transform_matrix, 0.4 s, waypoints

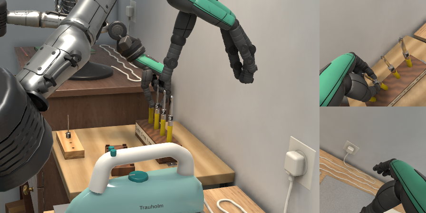R 596 -156 1141, 0 0 -100, 100 0 0, 96, tips 15 -12 123, 21 106 124, 4 106 125, -13 107 122, -28 104 102. L 655 396 920, 2 -10 -99, -99 14 -3, 4, tips 15 -33 124, 16 -59 126, 7 -45 63, -10 -43 56, -22 -41 51. Base. Camera 369 -829 1311, 22 93 -30, 97 -22 4
right matrix: 0.000 1.000 0.000 0.596 1.000 0.000 0.000 -0.156 0.000 0.000 -1.000 1.141; gripper: 0.096; thumb: 0.015 -0.012 0.123; index: 0.021 0.106 0.124; middle: 0.004 0.106 0.125; ring: -0.013 0.107 0.122; little: -0.028 0.104 0.102
left matrix: -0.142 -0.990 0.018 0.655 -0.985 0.140 -0.105 0.396 0.101 -0.032 -0.994 0.920; gripper: 0.004; thumb: 0.015 -0.033 0.124; index: 0.016 -0.059 0.126; middle: 0.007 -0.045 0.063; ring: -0.010 -0.043 0.056; little: -0.022 -0.041 0.051
base: 0.000 0.000 0.000

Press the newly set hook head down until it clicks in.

left matrix: -0.142 -0.990 0.018 0.655 -0.985 0.140 -0.105 0.397 0.101 -0.032 -0.994 0.960; gripper: 0.016; thumb: 0.015 -0.025 0.124; index: 0.015 -0.069 0.126; middle: 0.007 -0.044 0.067; ring: -0.010 -0.042 0.060; little: -0.022 -0.039 0.056
